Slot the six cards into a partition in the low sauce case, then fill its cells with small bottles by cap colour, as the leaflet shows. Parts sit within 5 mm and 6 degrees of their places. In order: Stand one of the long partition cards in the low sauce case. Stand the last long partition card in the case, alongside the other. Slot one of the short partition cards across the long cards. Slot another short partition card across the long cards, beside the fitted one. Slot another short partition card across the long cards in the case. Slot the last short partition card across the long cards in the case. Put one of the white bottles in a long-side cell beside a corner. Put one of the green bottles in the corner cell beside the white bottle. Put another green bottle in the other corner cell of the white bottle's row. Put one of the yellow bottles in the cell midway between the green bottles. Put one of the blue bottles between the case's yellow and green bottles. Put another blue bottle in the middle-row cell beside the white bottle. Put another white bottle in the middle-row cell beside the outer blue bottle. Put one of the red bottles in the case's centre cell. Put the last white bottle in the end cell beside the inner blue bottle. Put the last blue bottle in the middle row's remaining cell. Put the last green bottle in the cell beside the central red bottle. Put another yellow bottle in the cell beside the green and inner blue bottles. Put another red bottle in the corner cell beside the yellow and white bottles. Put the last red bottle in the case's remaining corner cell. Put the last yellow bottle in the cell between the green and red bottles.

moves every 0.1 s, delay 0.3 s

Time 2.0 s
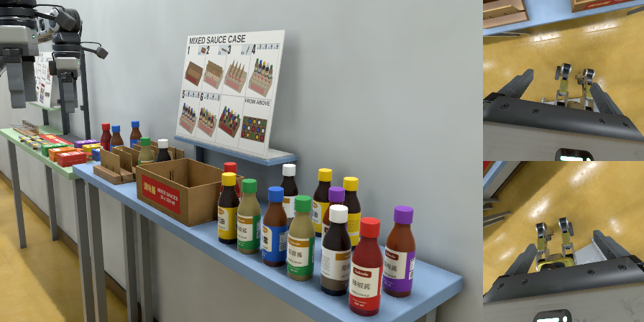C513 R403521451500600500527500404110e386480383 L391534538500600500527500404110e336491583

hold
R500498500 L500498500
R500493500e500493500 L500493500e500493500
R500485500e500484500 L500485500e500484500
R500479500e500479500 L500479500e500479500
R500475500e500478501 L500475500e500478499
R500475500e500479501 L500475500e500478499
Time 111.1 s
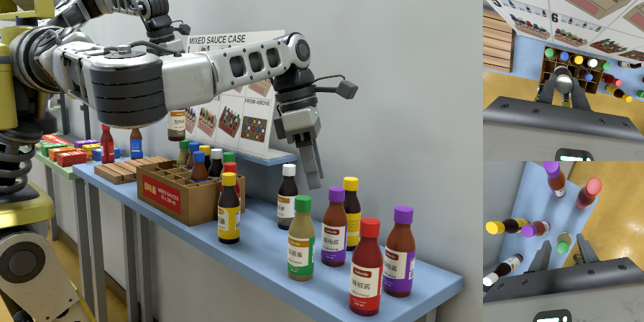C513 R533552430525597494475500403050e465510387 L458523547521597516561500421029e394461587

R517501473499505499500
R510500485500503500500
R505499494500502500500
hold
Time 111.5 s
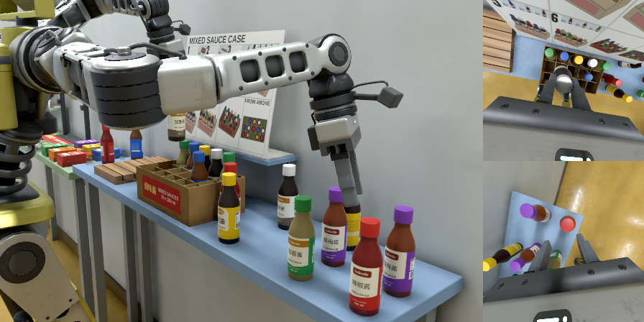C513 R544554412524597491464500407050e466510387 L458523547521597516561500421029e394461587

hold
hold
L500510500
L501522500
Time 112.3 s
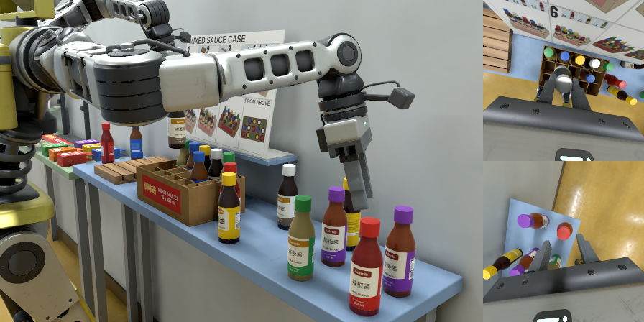C513 R546553410524597490462500408050e466509388 L458529547521596516561500421029e395463588

L500520499
L500519500
L499521500
R500501500 L499524500
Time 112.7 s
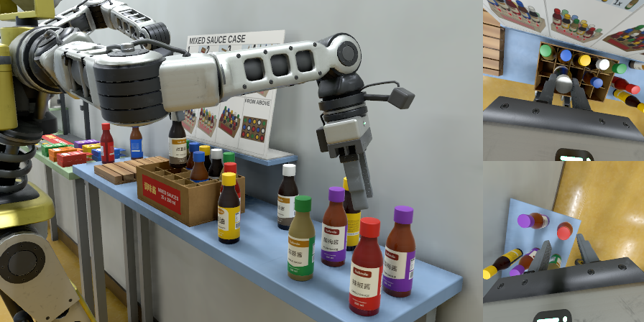C513 R546553410524597490462500408050e466509388 L458542547521597516561500421029e399468588

R502509499 L500525500
R505517498 L500525500
R506519497 L500523500
R505519497 L500520499
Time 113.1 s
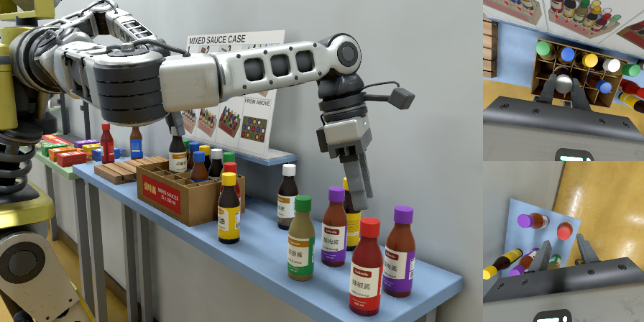C513 R546554410524597490462500408050e466509388 L458552547521597516561500421029e402473589

R504517499 L499514500
R503514499 L499509500
R502508499
L500500500
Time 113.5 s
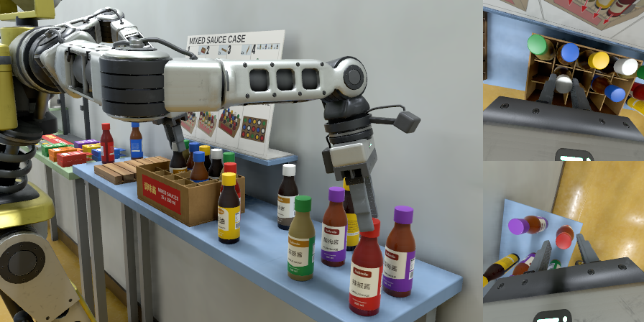C513 R548562409524597490462500408050e467508389 L458562547521597516561500421029e405478588

hold
hold
R500499500500500500460 L500501500500500500513
R500499500500500500460
R500500500500500500460
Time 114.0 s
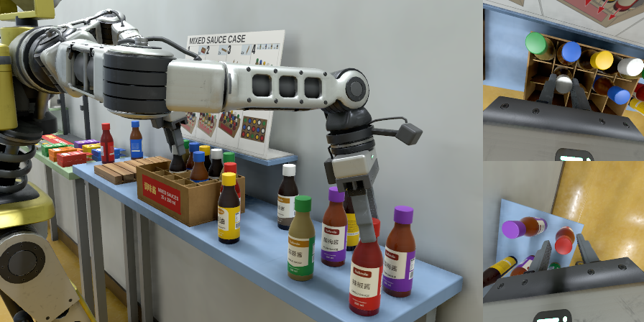C513 R549565408524597490462500408050e468507389 L458564547520597516561500421029e406480588

R500500500500500500490
R500494500500500500490 L500493500
R500482500500500500490 L500482500
R499466502 L498474504500498500500e490483501
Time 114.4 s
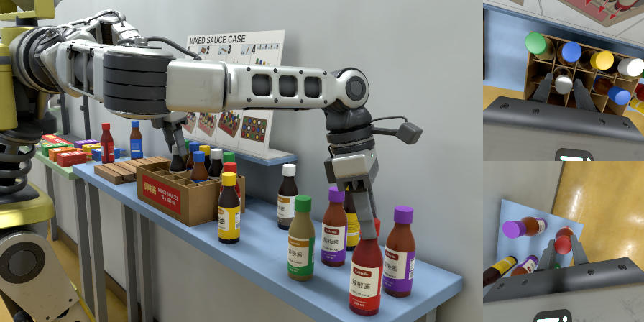C513 R549565408524597490462500408028e468507389 L458564547520597516561500421042e406480588

R498454504 L494473511500496500500
R496448507 L489479522500495500508
R493447511 L484488534500493500500
R489449516 L479496543500492500500
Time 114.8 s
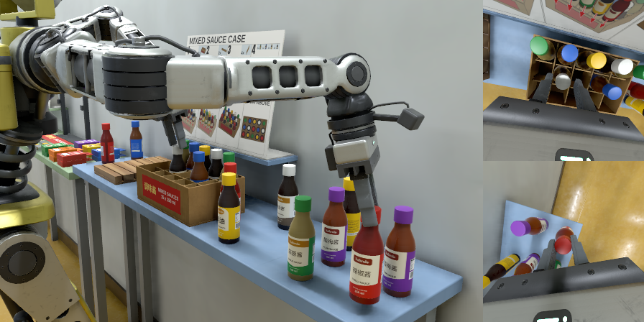C513 R549558408523597490462500408028e468507389 L458557547520597516562500422042e404476589

R486453522 L477500547500491500500
R482459528 L477501548500491500500e461502519
R479465533 L477501548500492500500e460502516
R475473537 L477501548500492500500
